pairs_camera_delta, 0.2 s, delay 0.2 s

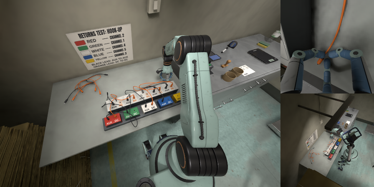R 229 -108 825, 12 79 60, 6 -61 79, 13, tips 0 -14 133, 14 5 131, -12 7 133. Base. Camera 1503, 0 -53 -85

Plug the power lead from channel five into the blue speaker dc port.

position x=+3 y=+10 z=+8 rotation rx=-1.2 ry=+1.0 rz=-0.7 grip=-13 thumb thumb_x=+0 thumb_y=+8 thumb_z=+0 index index_x=-4 index_y=+1 index_z=+2 middle middle_x=+7 middle_y=-4 middle_z=+0 | base forward=+0 left=+0 turn_left=+0.0
